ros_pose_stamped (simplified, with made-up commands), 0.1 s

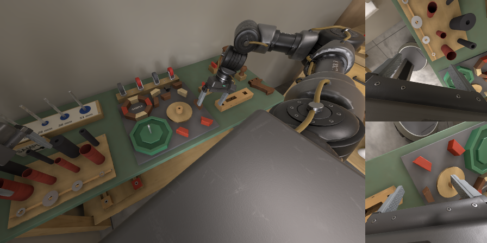R 375 -434 973, 3 34 -94, 32 88 34, 110. L 440 179 1110, 0 0 -100, 61 -80 0, 110. Camera 106 -47 1464, 45 -37 -82, -64 -77 0
right_pose: {position: {x: 0.3746, y: -0.4341, z: 0.9730}, orientation: {x: -0.165, y: -0.971, z: -0.175, w: 0.014}}
right_gripper: {position: 0.1100}
left_pose: {position: {x: 0.4396, y: 0.1791, z: 1.1100}, orientation: {x: -0.947, y: -0.320, z: -0.002, w: 0.001}}
left_gripper: {position: 0.1100}

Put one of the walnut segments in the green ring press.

right_pose: {position: {x: 0.3935, y: -0.4224, z: 0.9711}, orientation: {x: -0.141, y: -0.977, z: -0.155, w: 0.023}}
left_pose: {position: {x: 0.4400, y: 0.1794, z: 1.1100}, orientation: {x: -0.947, y: -0.320, z: -0.002, w: 0.001}}
